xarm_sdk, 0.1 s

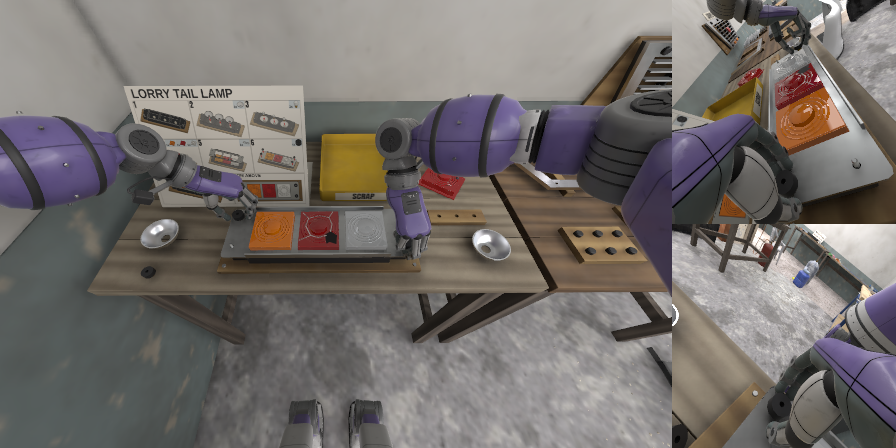R 390 -155 57, 0 0 -100, -97 -24 0, 33, tips 15 23 124, 24 70 125, 7 71 125, -10 40 66. L 467 238 57, -1 0 -100, -25 97 0, 33, tips 15 -23 124, 24 -71 125, 6 -71 125, -10 -40 66. Base. Head 0 54. Camera 111 0 513, 58 0 -81, 0 -100 0
right.set_servo_cartesian([390.0, -154.7, 57.3, -179.9, -0.1, -76.2])
right.set_gripper_position(289)
right.move_thumb(14.9, 22.9, 124.1)
right.move_index(23.9, 70.4, 124.9)
right.move_middle(6.6, 70.8, 125.2)
right.move_ring(-10.0, 40.3, 66.1)
left.set_servo_cartesian([466.5, 238.0, 56.7, 179.9, -0.4, -165.6])
left.set_gripper_position(291)
left.move_thumb(14.8, -23.0, 124.1)
left.move_index(23.7, -70.8, 125.1)
left.move_middle(6.3, -70.8, 124.8)
left.move_ring(-10.0, -40.2, 66.0)
base.move(0.0, 0.0, 0.0)
head.move(-0.1, 54.3)

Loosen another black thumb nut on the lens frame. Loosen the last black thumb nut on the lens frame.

right.set_servo_cartesian([389.5, -154.6, 57.5, -180.0, 0.1, -103.1])
right.move_thumb(15.0, 22.6, 124.2)
right.move_index(23.9, 69.8, 124.9)
right.move_middle(6.6, 70.9, 125.1)
right.move_ring(-9.9, 40.3, 65.5)
left.set_servo_cartesian([467.1, 237.5, 56.9, 180.0, 0.0, -192.7])
left.set_gripper_position(287)
left.move_thumb(14.2, -22.8, 124.1)
left.move_index(23.6, -70.9, 125.1)
left.move_middle(6.3, -70.9, 124.8)
left.move_ring(-10.0, -40.2, 66.1)
base.move(0.1, -0.1, 0.0)
head.move(0.0, 54.2)
